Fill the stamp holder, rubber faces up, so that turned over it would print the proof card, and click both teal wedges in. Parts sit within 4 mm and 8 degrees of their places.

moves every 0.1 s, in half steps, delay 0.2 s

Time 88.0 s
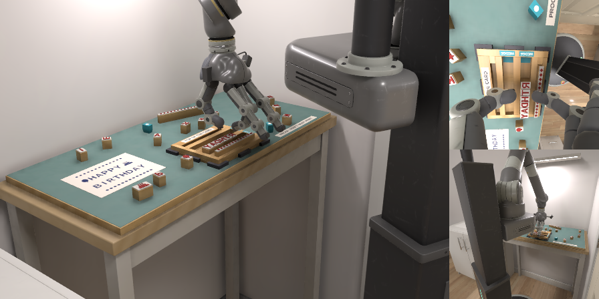C523 R496613553505600494577492436027t500474658i530623658m500524660r470623658e505457514

R390498482495518506500
R388500481495518506500
R387500479494520508500
R388500481494520508500
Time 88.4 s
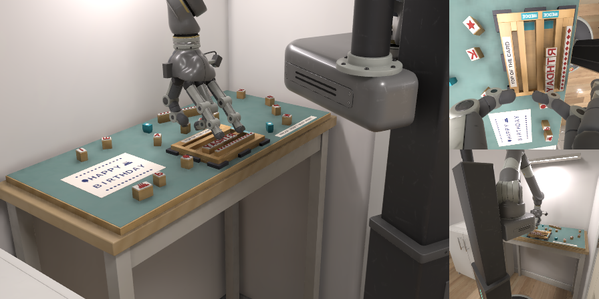C523 R470612549501599490567491426029t500473658i530624657m500525660r470624657e498462506

R389500483496518507500
R388500481496518507500
R390500480497520509500e467542474
R390500482497520509500e460552458
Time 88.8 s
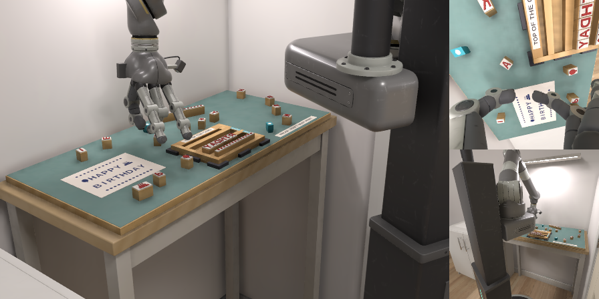C523 R449612545496599486557491418029t500472658i530625657m500525660r470625657e492468503

R390502480497518509500e460558458
R403506483498516509500e466556464
R424512489498514507500e474552474
R452514493499508504500e483538484
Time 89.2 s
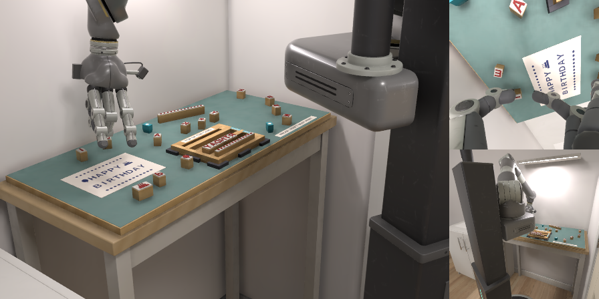C523 R424612540489598485545491411029t500472658i530625657m500525660r470625657e484479495

R479516498e489526491
R496512501501502504500e493514492
R503506503e495510491
R501502502e498504494
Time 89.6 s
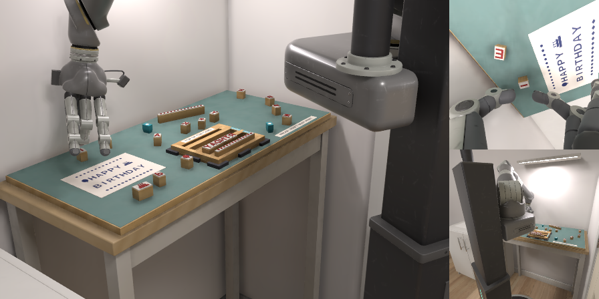C523 R415615539486598485540492409029t500472658i530625657m500525660r470625657e479489491

Re499502498
hold
hold
R502498501
hold
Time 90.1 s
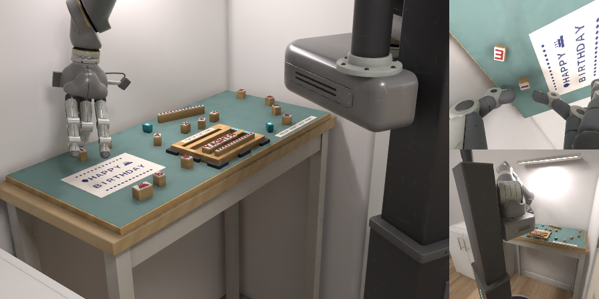C523 R415616539485598485540492409029t500472658i530625657m500525660r470625657e479490489

R502506499
R503516495
R503522495
R503520497
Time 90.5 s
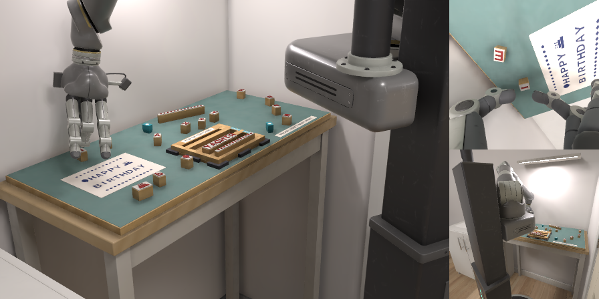C523 R415617539485598485540492409029t500472658i530625657m500525660r470625657e479490489

R502514499t500506500m500495500
R500508500
Rm500495500
Rt500503500m500494500
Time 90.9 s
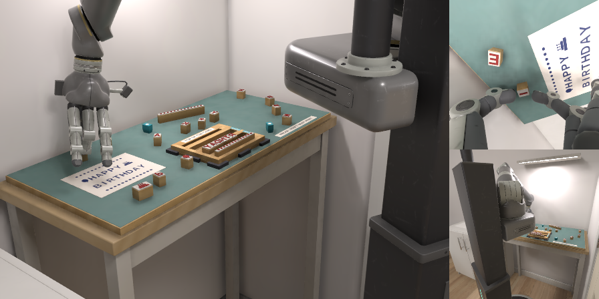C523 R416621538485598485540492409025t500475658i530625657m500523660r470625657e478492490

Rt500503500m500498500
Rt500499499i500499501m500497498r500499501
Rt500501498i500496504m500495497r500495505
Ri500494505r500493506
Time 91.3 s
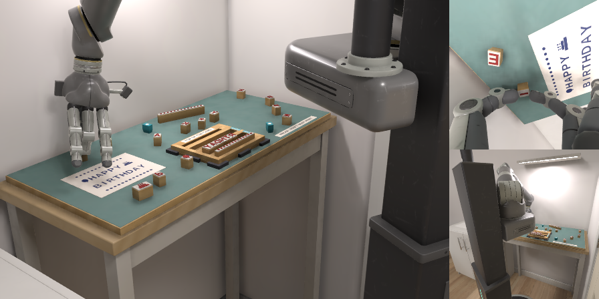C523 R416621538485598485540492409018t500478659i530625657m500519661r470625657e478493490

Rt500503498i500493506m500495498r500493506
Ri500492506m500495498r500493506
Rt500503499i500492506m500496499r500492506
R500498500i500492506r500494504
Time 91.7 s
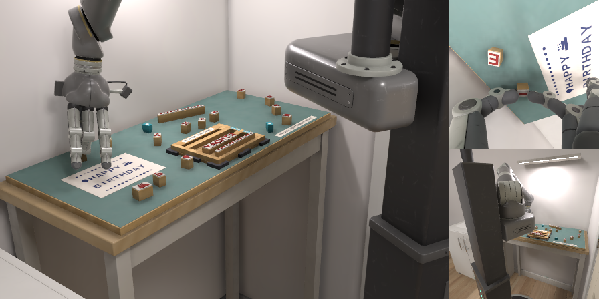C523 R416621538485598485540492409015t500478657i530618662m500516659r470618663e478493490

R500496500t500504499i500492505m500495499
R500492500t500505499i500492505m500494498r500495503
R502482499t500505498i500493504m500493497r500493505
R506472500t500505498i500492505m500492496r500492505
